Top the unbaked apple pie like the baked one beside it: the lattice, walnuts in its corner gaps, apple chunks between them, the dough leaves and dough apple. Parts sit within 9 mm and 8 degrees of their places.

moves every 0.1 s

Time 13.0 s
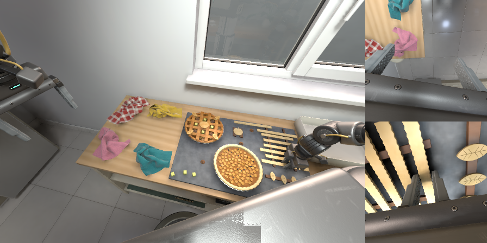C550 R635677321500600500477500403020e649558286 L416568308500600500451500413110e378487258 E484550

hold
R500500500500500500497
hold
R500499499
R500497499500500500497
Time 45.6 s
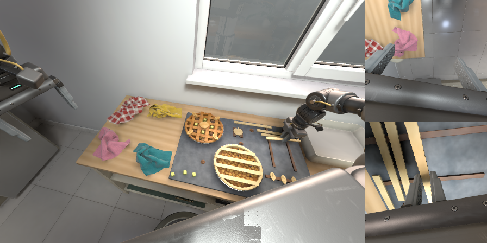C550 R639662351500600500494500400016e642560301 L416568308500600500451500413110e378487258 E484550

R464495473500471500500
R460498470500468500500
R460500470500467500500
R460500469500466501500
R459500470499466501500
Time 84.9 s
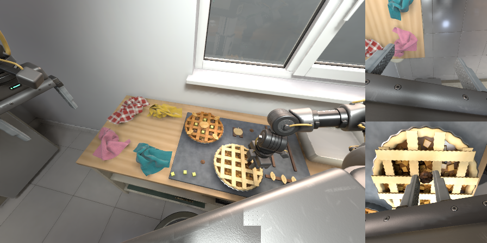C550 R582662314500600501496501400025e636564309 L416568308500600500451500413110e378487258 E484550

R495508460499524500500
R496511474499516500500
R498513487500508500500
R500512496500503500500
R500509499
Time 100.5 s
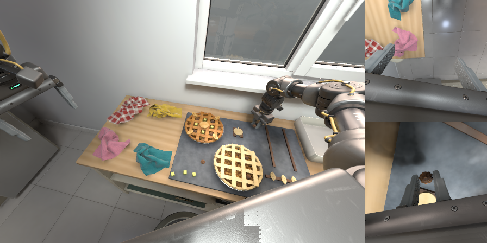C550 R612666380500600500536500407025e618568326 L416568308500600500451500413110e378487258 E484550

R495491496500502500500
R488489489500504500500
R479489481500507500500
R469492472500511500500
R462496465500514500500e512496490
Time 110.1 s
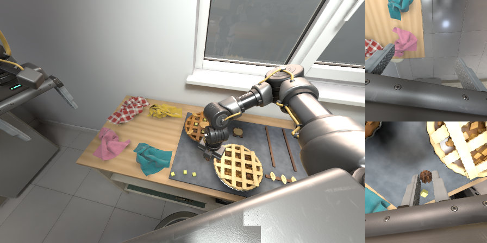C550 R533661324500600500586500449023e583565344 L416568308500600500451500413110e378487258 E484550

R514500492500467500500
R515500491499467500500
R514500491499467500500
R514500492500467500500
R514500492500467500500
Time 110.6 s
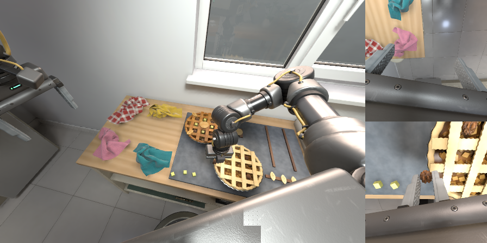C550 R540661320500600500600500507023e589565342 L416568308500600500451500413110e378487258 E484550

R514500492500467500500e512497497
R514500491500467500500e512499496
R514500492500467500500e515503494
R514500492500467500500e516505493
R514500492500467500500
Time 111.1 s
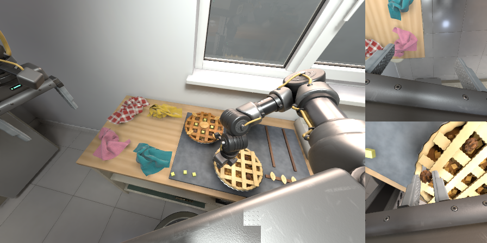C550 R548661316500600500578500563023e597566339 L416568308500600500451500413110e378487258 E484550

R514500491500467500500
R514500492500467500500
R514501492500467500500
R512504493500471500500
R510507493500476500500
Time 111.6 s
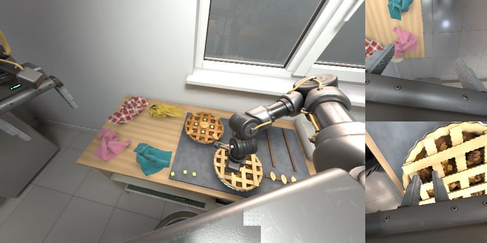C550 R554662312500600500533500594023e604568335 L416568308500600500451500413110e378487258 E484550

R507511495500483500500
R504513498500490500500
R502512499
R500509500500499500500
R500506500
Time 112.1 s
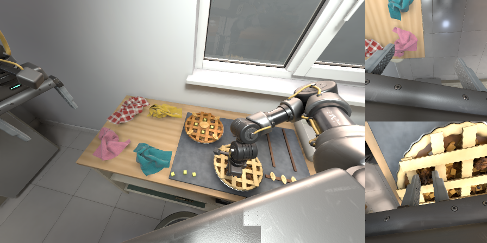C550 R556668310500600500520500598023e607572333 L416568308500600500451500413110e378487258 E484550

R500504500500500500507
hold
hold
hold
hold
hold
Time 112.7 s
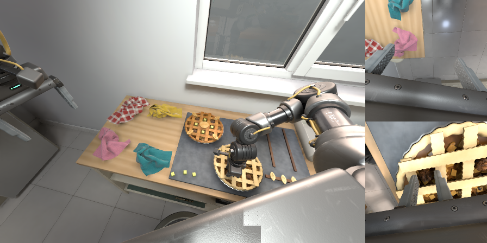C550 R556669310500600500520500598030e607573332 L416568308500600500451500413110e378487258 E484550

R500496500e498494503
R499491500500500500497
R493486500500498500500
R484484499500495500500
R469486499500491500500
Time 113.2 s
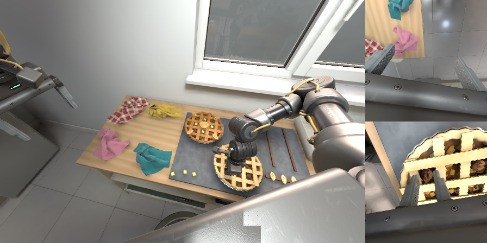C550 R553663310500600500517500599027e602569336 L416568308500600500451500413110e377487258 E484550

R456491498500488499500
R446496498500486499500
R444499498500485500500
R448502498500486500500e436495511
R455504498500487500500e442490507
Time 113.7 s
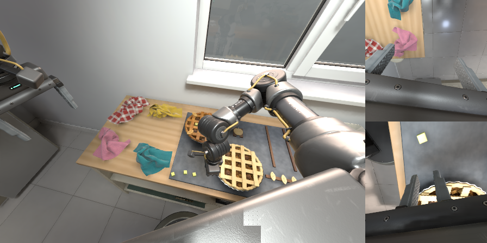C550 R527662310501600500493500600027e570569345 L416568308500600500451500413110e378487258 E484550

R465506498500490500500e457495503
R476507499500493501500
R487508500
R494507500
R498504500500499500500
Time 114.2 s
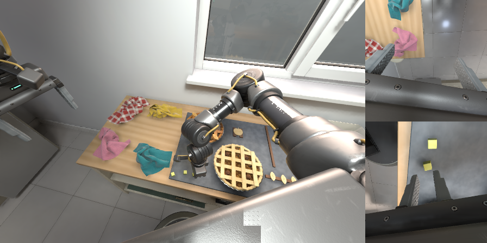C550 R515665309500600500482500598027e557570345 L416568308500600500451500413110e378487258 E484550

hold
hold
R499506501
R499513503500499500500
R500520503
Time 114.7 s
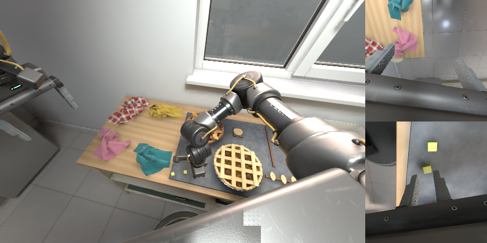C550 R515668310500600500480500598027e557572345 L416568308500600500451500413110e378487258 E484550

R500522502
R500519500
R500513500500500501497
R500507499
R500504500
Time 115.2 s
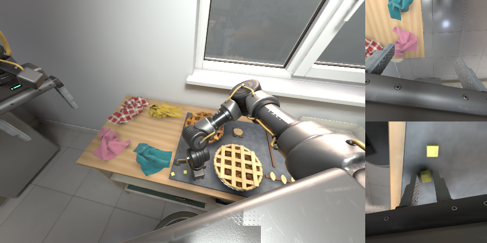C550 R515677310500600500480500598027e558579343 L416568308500600500451500413110e378487258 E484550

hold
hold
hold
R500500500500500500497
hold
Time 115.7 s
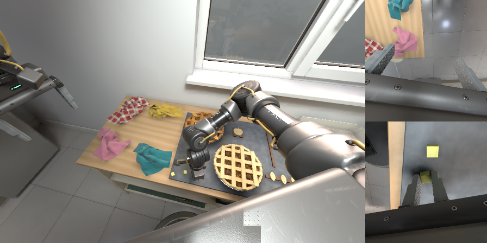C550 R515677310500600500480500598021e558579343 L416568308500600500451500413110e378487258 E484550

R500500500500500500497
hold
R500499500500500500497
hold
hold
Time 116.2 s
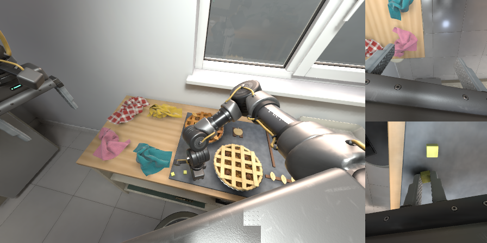C550 R515677310500600500480500598017e558579343 L416568308500600500451500413110e378487258 E484550

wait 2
R500498500
R500494499
R500488499
R500482500
R500477500
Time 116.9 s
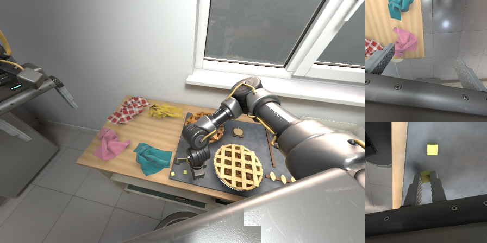C550 R515672310499600500480500598017e558576344 L416568308500600500451500413110e378487258 E484550

R501478500
R500483500
R500490500
hold
hold
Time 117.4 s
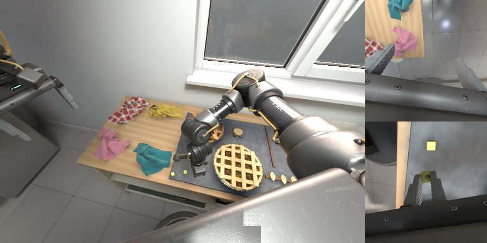C550 R515665310500600500480500598017e557570345 L416568308500600500451500413110e378487258 E484550

hold
R503497500
R507493500500502499500
R517492499500504500500
R529493498500507500500
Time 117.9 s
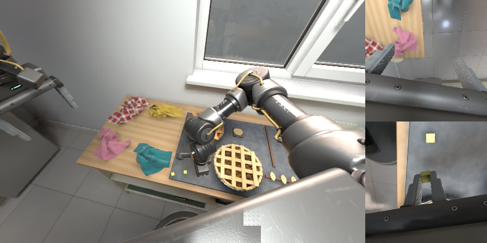C550 R518663310500600500483500598017e560568346 L416568308500600500451500413110e378487258 E484550

R543495498500510500500e541494499
R552497498500512500500e551495495
R557499498500513500500e562497490
R558500497500513500500
R559501497500513500500
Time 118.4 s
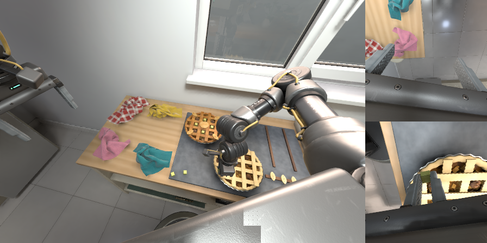C550 R547661309500600500506500600017e589566342 L416568308500600500451500413110e378487258 E484550

R557502497500513500500
R550505497500512499500
R540508498500510499500
R524511499500506500500
R511512500
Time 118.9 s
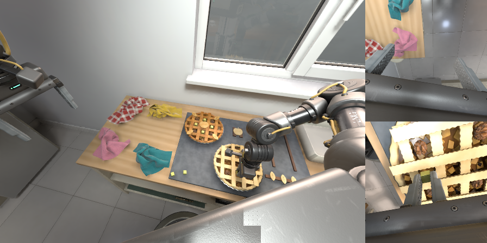C550 R568665308500600500523500597017e619566326 L416568308500600500451500413110e377487258 E484550

R504511501
R500509500
R500505500
R500503500500501500507e497499502
hold
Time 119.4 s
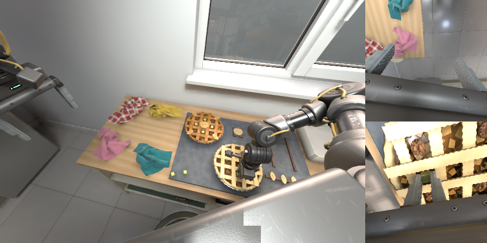C550 R568669308500600500523500597017e620569325 L416568308500600500451500413110e377487258 E484550

R499500500500500500500
hold
hold
hold
hold
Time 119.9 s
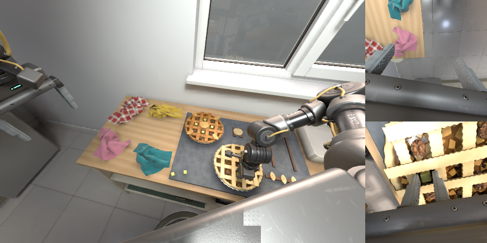C550 R568669308500600500523500597024e620568325 L416568308500600500451500413110e378487258 E484550

hold
hold
hold
R500496500500500500504
R499491500
R492486500500498500500
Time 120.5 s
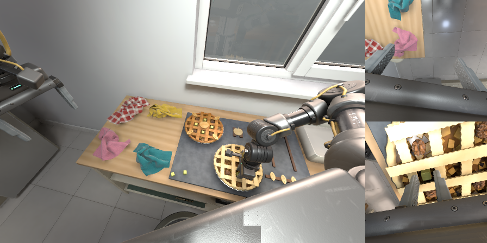C550 R568666308500600500523500597028e619567325 L416568308500600500451500413110e377487258 E484550

R482484500500496500500
R467487501500493500500
R454492501500490500500
R444496501500488500500
R441498501500488499500e419501531
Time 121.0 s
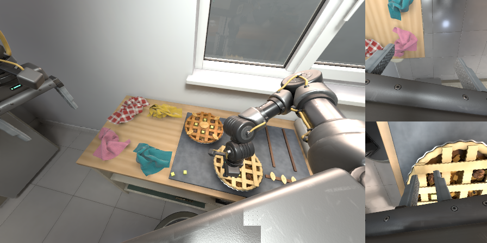C550 R547662308500600500507500600028e596567339 L416568308500600500451500413110e378487258 E484550

R441499501500488499500e422499523
R441499501500488500500e429500513
R441500500500488501500e435499507
R442500501500488501500e439499501
R442500501500488500500
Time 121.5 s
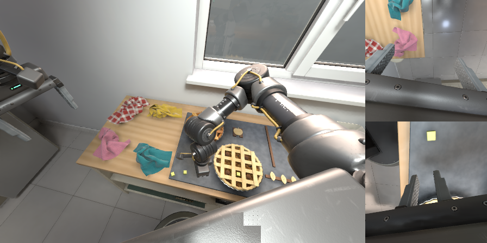C550 R516662309500600500485500599028e559567346 L416568308500600500451500413110e378487258 E484550

R443500501500488500500
R445501501500488500500
R450503501500490501500
R462506500500492501500
R473508500500494501500
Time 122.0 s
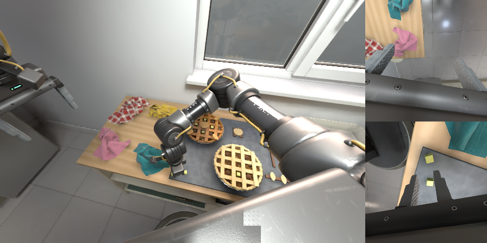C550 R491663310500600500467500595028e536568343 L416568308500600500451500413110e378487258 E484550

R486508501
R494507500501499500500
R499504500
hold
hold
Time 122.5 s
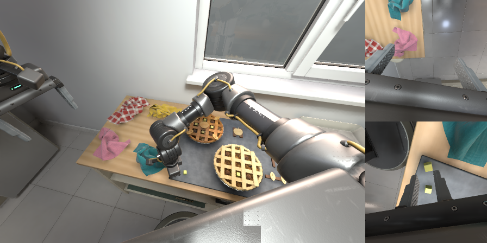C550 R488666310500600500466500594028e532570341 L416568308500600500451500413110e378487258 E484550

R500506502
R499513504
R499519504
R500522502
R500519501
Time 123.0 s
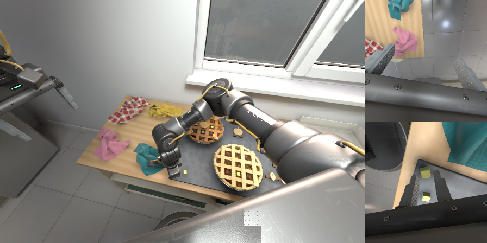C550 R488674311501600500466500594028e532575340 L416568308500600500451500413110e378487258 E484550

R500513500500500501497
R500507500
R500504499
R500502499
hold
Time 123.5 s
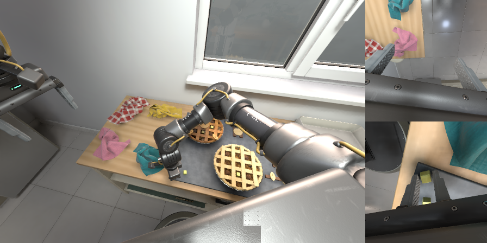C550 R488677311500600500466500594025e533578339 L416568308500600500451500413110e378487258 E484550

hold
R500500500500500500497
hold
R500500500500500500497
hold
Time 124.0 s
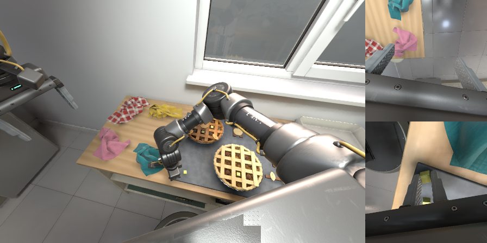C550 R488677311500600500466500594019e533578339 L416568308500600500451500413110e378487258 E484550

R500499500500500500497
hold
R500500500500500500497
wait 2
R500499500
R500496500
R500491500
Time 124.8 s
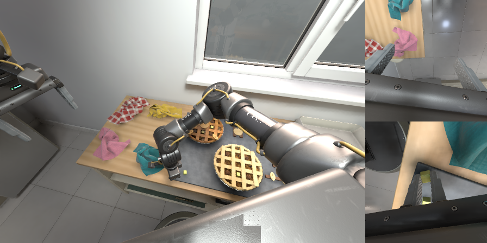C550 R488677311500600500466500594017e533578339 L416568308500600500451500413110e378487258 E484550

R501486500
R501480500
R500476500
R500480500
R500487500
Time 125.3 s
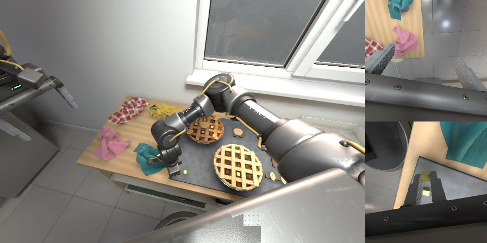C550 R488667311500600501466499594017e533571341 L416568308500600500451500413110e378487258 E484550

R500494500
hold
hold
R503496500
R508492501500502500500
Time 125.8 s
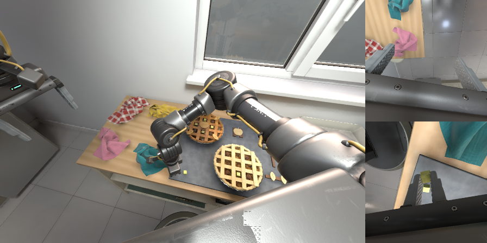C550 R489664311500600500466500594017e533569341 L416568308500600500451500413110e378487258 E484550

R519491503500505500500
R532493506499507500500e528490509
R546495508499510500500e542493510
R555497510500513500500e555496510
R560500510500514500500e561499506
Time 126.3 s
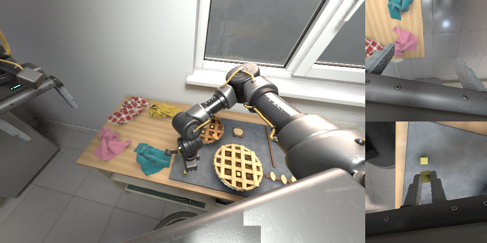C550 R510661315500600500483500599017e551566346 L416568308500600500451500413110e378487258 E484550

R561500510500514500500
R561500510500514500500
R561500510500514499500
R561501510500515499500
R559501510500514500500
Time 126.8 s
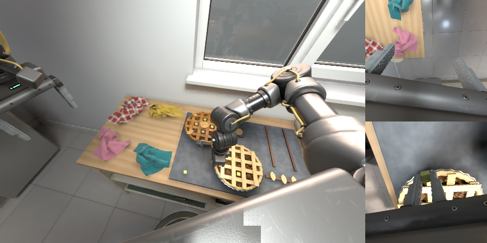C550 R542661320500600500509500600017e587564343 L416568308500600500451500413110e378487258 E484550

R554504509500513500500e563493477
R545508508500510500500
R530511506500507499500
R516513502500504499500
R505511502
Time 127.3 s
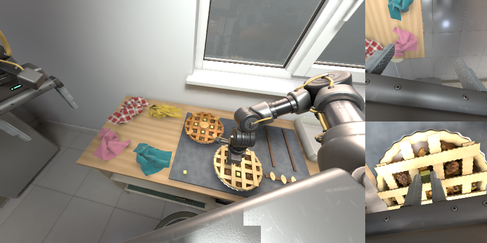C550 R558666323500600500523500597017e609564333 L416568308500600500451500413110e377487258 E484550

R501509501
R500506500
R500504499500500501507
hold
R500500500500500500500
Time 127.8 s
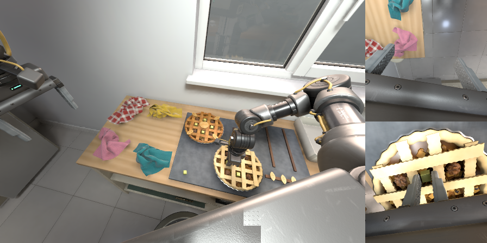C550 R559669323500600500523500597024e610566332 L416568308500600500451500413110e377487258 E484550

hold
hold
R499500500
hold
hold
hold
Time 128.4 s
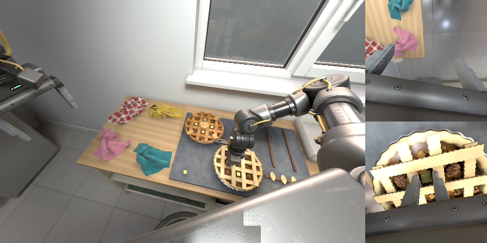C550 R559669323500600500523500597024e610566332 L416568308500600500451500413110e378487258 E484550

R500496500500500500504
R499491499
R492485498500499500500
R483483497500498500500
R467486494500496500500
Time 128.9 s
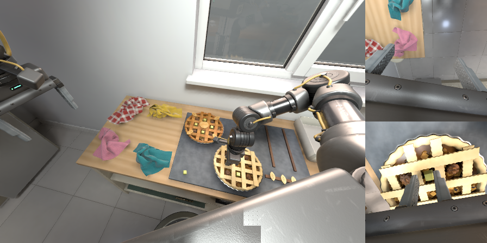C550 R555664322500600500522500598028e607564334 L416568308500600500451500413110e377487258 E484550

R454492491500495500500
R444496489500494500500e432503525
R443499488500494499500e427504521
R442499488500494499500e428505515
R443500487500494500500e432505508
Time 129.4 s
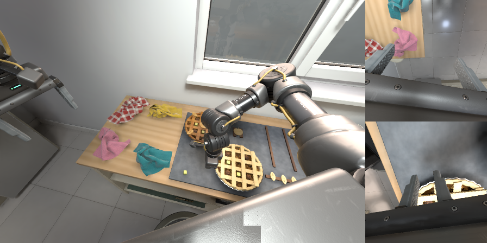C550 R528661317500600500511500599028e574565345 L416568308500600500451500413110e378487258 E484550

R447501488500494501500e439504502
R452503490500494501500
R462506493500496500500
R473508495500497500500
R485508497
